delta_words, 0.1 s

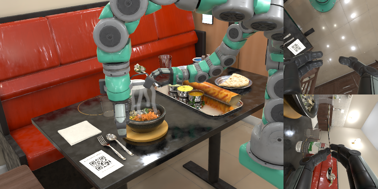R 16 546 1401, -98 0 -20, 3 -99 -16, 0, tips 0 -8 145, 12 5 144, -12 7 147. L -72 380 652, 0 100 0, 8 0 -100, 36, tips 0 27 129, 12 -26 131, -12 -26 130. Camera 711, -3 41 91, 100 7 0

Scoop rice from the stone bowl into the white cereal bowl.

R left 38 down 8 away 16 tipnear 2 cw 4 tipright 1t500522488i500473482m500487494 L right 0 tipaway 0i500500500m500500500
